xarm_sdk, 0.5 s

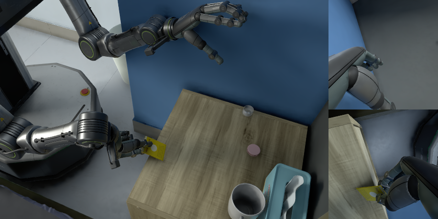R 655 -133 30, 59 65 -48, -52 -15 -84, 0, tips 18 43 148, 28 60 149, 8 60 149, -12 49 70, -26 48 64. L 816 65 350, 97 -16 -20, -21 0 -98, 114, tips 18 13 147, 25 -124 148, 5 -125 149, -15 -125 145, -33 -123 122. Camera 898 -552 842, -24 56 -79, 92 38 0
right.set_servo_cartesian([654.9, -132.6, 30.0, -119.5, 14.3, -50.3])
right.set_gripper_position(0)
right.move_thumb(18.4, 42.8, 147.8)
right.move_index(28.2, 59.7, 148.8)
right.move_middle(8.1, 60.0, 148.8)
right.move_ring(-12.3, 49.1, 70.3)
right.move_little(-25.9, 48.4, 63.7)
left.set_servo_cartesian([816.0, 65.0, 350.3, -101.7, -2.1, -99.1])
left.set_gripper_position(850)
left.move_thumb(17.9, 12.7, 147.0)
left.move_index(25.1, -124.1, 148.4)
left.move_middle(4.7, -124.6, 149.1)
left.move_ring(-14.9, -125.2, 144.7)
left.move_little(-33.4, -123.0, 122.4)

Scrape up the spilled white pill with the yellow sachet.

right.set_servo_cartesian([632.7, -137.7, 30.0, -119.5, 14.2, -50.3])
right.move_thumb(18.8, 47.8, 146.5)
right.move_index(27.4, 56.9, 147.8)
right.move_middle(7.4, 57.0, 147.4)
right.move_ring(-11.7, 48.6, 70.8)
right.move_little(-25.4, 48.5, 63.6)
left.set_servo_cartesian([816.1, 65.0, 350.3, -101.7, -2.1, -99.2])
left.move_thumb(17.9, 12.6, 147.0)
left.move_middle(4.7, -124.5, 149.1)
